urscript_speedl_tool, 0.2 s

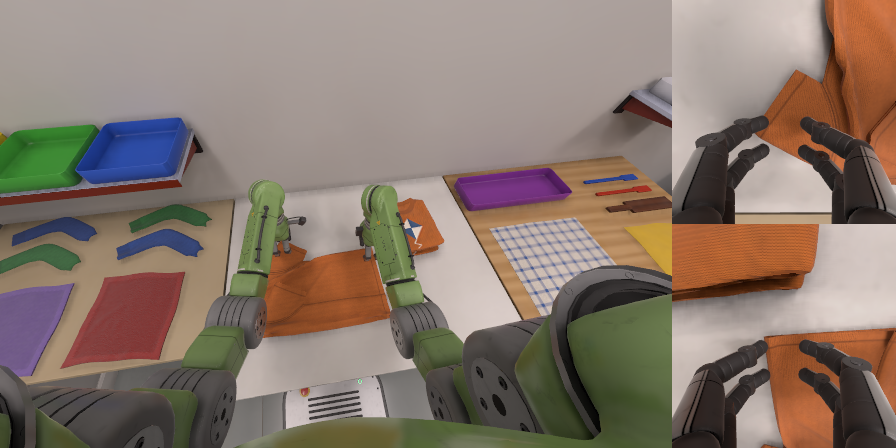R 112 736 409, 0 100 0, 14 0 -99, 34, tips 19 -25 147, 18 25 147, -18 25 147, -18 -25 147. L -180 736 426, 0 100 0, 13 0 -99, 34, tips 18 25 147, 18 -25 147, -18 -25 147, -18 25 147. Base. Head -8 55. Camera 1602, 0 82 57, 100 0 0

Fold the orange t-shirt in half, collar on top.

speedl(in_tool([0.001, 0.005, 0.044, 0.00, 0.00, 0.00]), a=5) # right
rq_move(187) # right
set_thumb([0.000, 0.000, 0.000]) # right
set_index([0.000, 0.000, 0.000]) # right
set_middle([0.000, 0.000, 0.000]) # right
set_ring([0.000, 0.000, 0.000]) # right
speedl(in_tool([-0.004, 0.004, 0.044, 0.00, 0.00, 0.00]), a=5) # left
rq_move(186) # left
set_thumb([0.000, 0.000, 0.000]) # left
set_index([0.000, 0.000, 0.000]) # left
set_middle([0.000, 0.000, 0.000]) # left
set_ring([0.000, 0.000, 0.000]) # left
set_base([0.000, 0.000, 0.00])
set_head([0.00, 0.00])
